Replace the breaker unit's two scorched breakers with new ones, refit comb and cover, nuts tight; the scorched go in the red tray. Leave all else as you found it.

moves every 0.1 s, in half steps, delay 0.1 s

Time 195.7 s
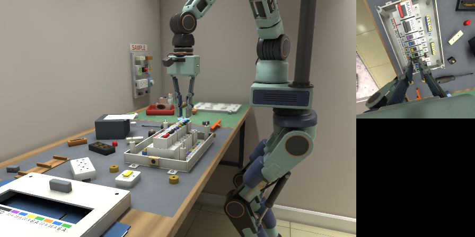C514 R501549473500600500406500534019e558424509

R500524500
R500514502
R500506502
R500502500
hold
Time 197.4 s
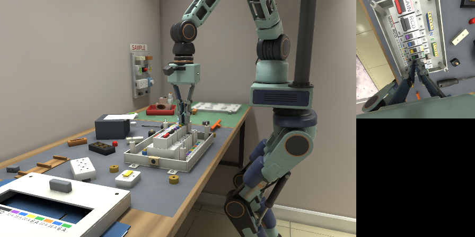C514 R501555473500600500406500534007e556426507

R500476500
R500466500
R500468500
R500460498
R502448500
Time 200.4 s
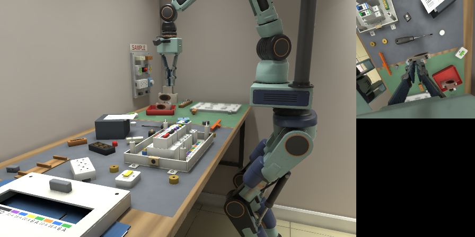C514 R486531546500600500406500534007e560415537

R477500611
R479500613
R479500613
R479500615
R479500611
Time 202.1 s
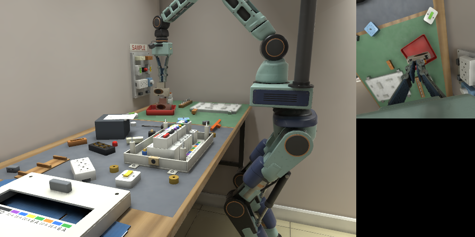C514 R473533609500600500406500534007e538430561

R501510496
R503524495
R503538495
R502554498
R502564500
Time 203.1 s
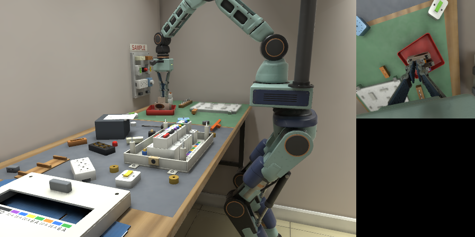C514 R474553608500600500406500534007e532436563

R500508500
hold
R500500500500500500512
hold
hold
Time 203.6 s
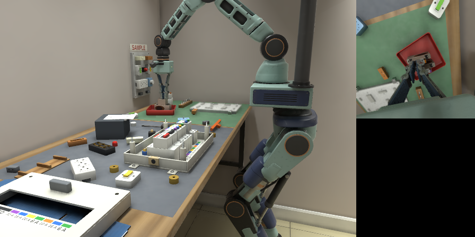C514 R474555608500600500406500534008e531437563

hold
hold
hold
R500492500500498498500
R501478504500492498500
R501462522500474500500
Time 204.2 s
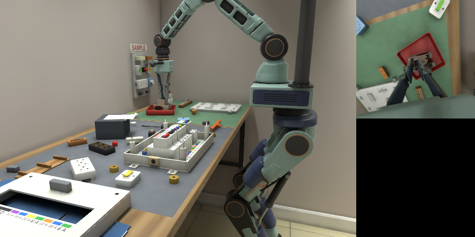C514 R474554608501600500406501533019e531437563

R503456544500454500500
R505464574500428500500
R507478598498410500500
R508490616498400500500
R508498620500398500500
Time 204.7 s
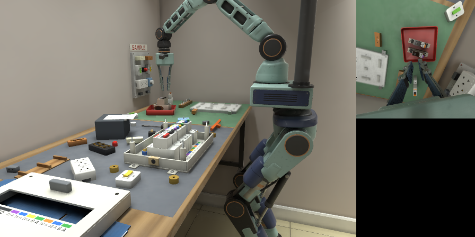C514 R475545627500600500404500473019e535437574

R509502622500396500500
R509502624500396502500
R510502614500404502500
R507500600500414502500
R505500574502438502500
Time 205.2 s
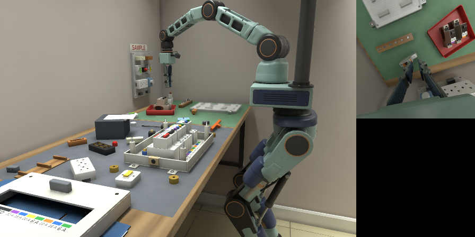C514 R478545659501600499465500406019e538452598

R501502546502460502500
R499498520502480500500
R499500506
hold
hold
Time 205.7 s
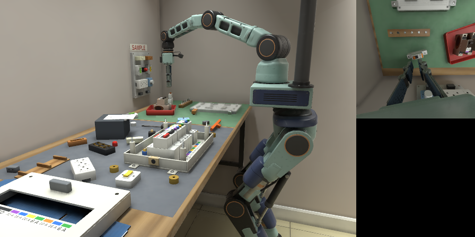C514 R478545668500600500490500401019e538462606

R500504500
R502510502
R504520501
R507528503
R507532503
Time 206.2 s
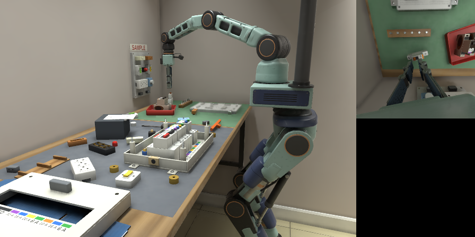C514 R479547668500600500490500401019e538463606

R506534501500502500500
R502530502
R500524500
R500514500
R500506500
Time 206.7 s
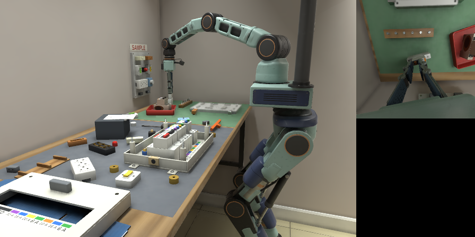C514 R480556669500600500489500401019e538465607

hold
hold
R500506500500500500481
hold
hold
hold
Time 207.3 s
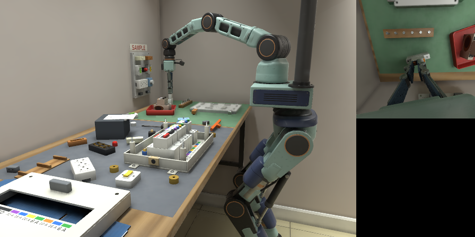C514 R480556669500600500489500401013e538465607

hold
hold
hold
hold
R500492498
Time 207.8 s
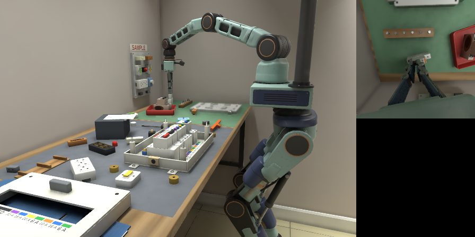C514 R480556669500600500489500401007e538465607

R500480498
R500454500
R502436498500504500500
R504422489500518500500
R508418474500534500500
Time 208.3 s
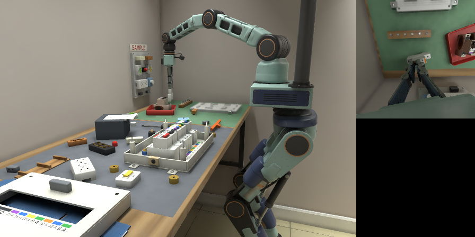C514 R480546668500600500486500401007e539461606

R518428449500554500500
R527444425500572500500
R536466403498582500500
R540488393498584498500
R543498386498588498500
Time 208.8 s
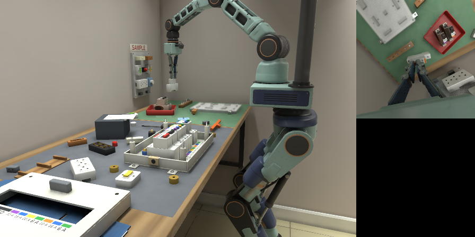C514 R487531650499600501432500427007e545439591

R543498386498586498500
R543498386498586498500
R541500384498586498500
R540500393498580498500
R536500403498572498500
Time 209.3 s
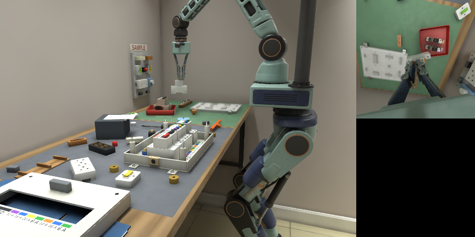C514 R498531618499600501400499499007e554421568

R526500431498552498500
R516500457498534498500
R507500483498516498500
hold
R500500500500500500500
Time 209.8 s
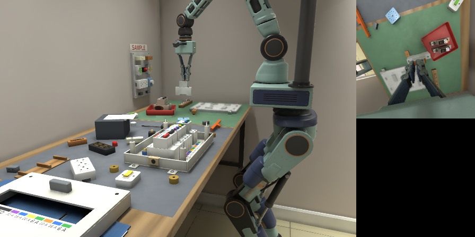C514 R504531605500600500406500534007e561415558

hold
hold
B499502500
B499504500
B498507500
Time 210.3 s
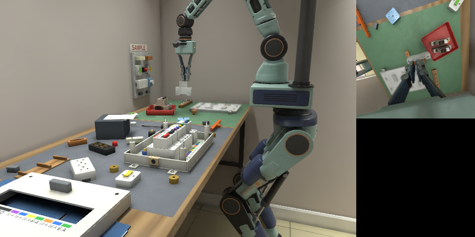C514 R503532605500600500406500533007e561415558

B497509500
B496512500
B495514500
B494517500
B493520500
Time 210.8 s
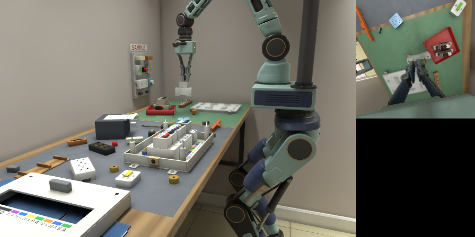C514 R503532598500600500406500533007e561415552

B493523500
B492524500
B491526500
B491528500
B490530500
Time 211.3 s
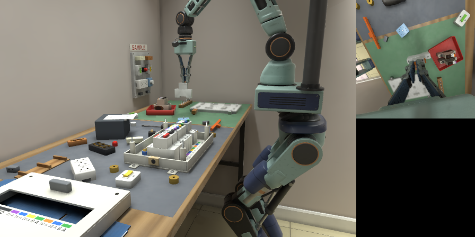C514 R503532584500600500406500533007e561415539

B489532499
B489533499
B489535500
B488536500
B487537500
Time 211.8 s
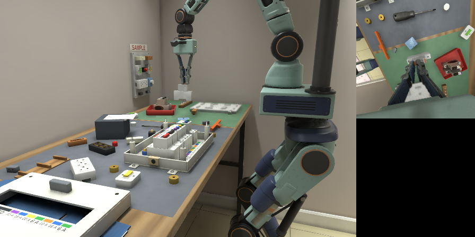C514 R503532565500600500406500534007e560415521

B487538500
B487539500
B487540500
B487539500
B487540500
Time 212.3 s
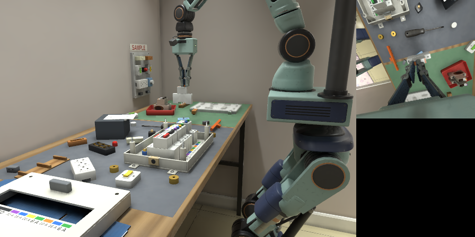C514 R502532543500600500406500534007e560415499

B487540499
B487539499
B487539500
B487539500
B487538500
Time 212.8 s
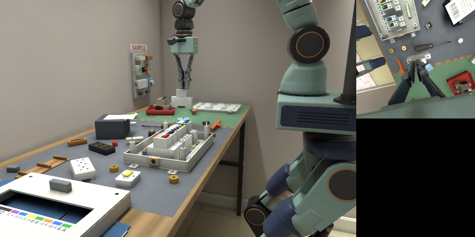C514 R502532521500600500406500534007e559415476

B488536500
B488535500
B489534500
B489532500
B490531500
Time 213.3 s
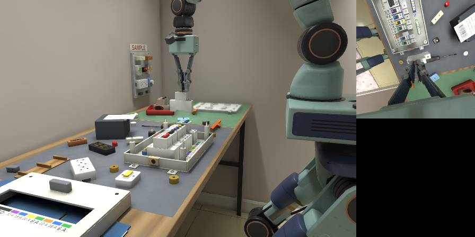C514 R501531500500600500406500534007e559415455

B490529500
B491527500
B492526499
B493523499
B493520500
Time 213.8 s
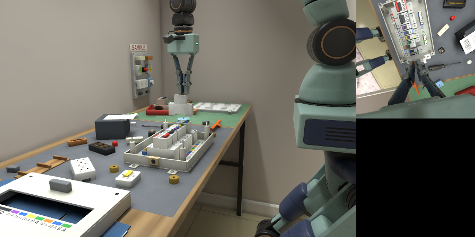C514 R501531484500600500406500534007e558415438

B493518500
B494516500
B496513500
B497510500
B498508500
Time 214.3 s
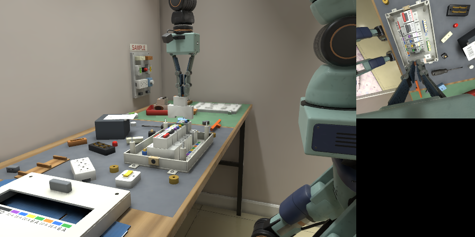C514 R501532475500600500406500534007e558415428

B498506500
hold
hold
hold
hold
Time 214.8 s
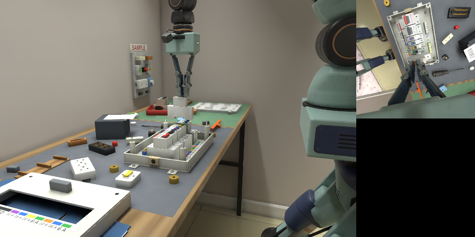C514 R501532473500600500406500534007e558415426

R500500500
R500504502
R501506504
R501512504
R501520504
R500534502
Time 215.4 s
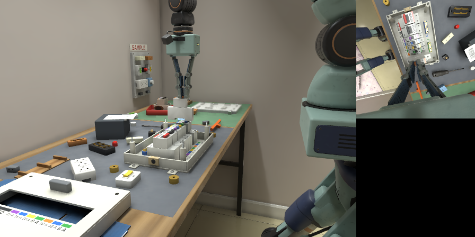C514 R501533473500600500406500534007e557416426

R500544502
R500552500
R502556500
R502552500
R500542500
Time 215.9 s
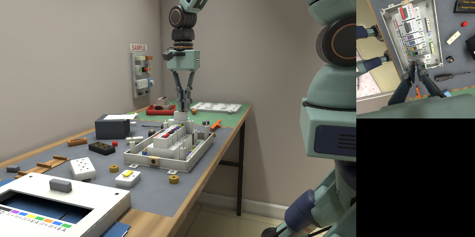C514 R501544474500600500406500534007e550419429

R502532500
R500520500
R500510500
R500506500
hold
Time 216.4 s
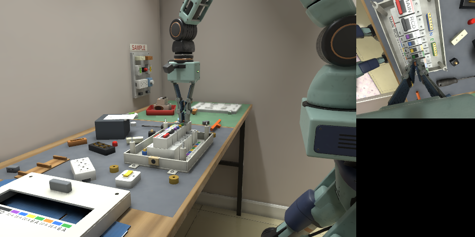C514 R501554474500600500406500534007e546422431

hold
hold
R500500500
R500504500
R500508500
R500512500
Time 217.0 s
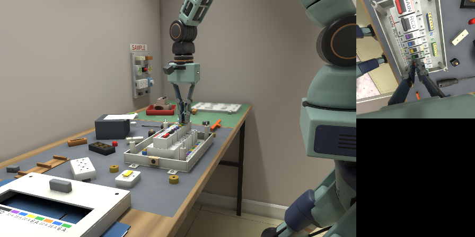C514 R501555474500600500406500534007e546423432

R500516500
R500522500
R500526500
hold
R502520500
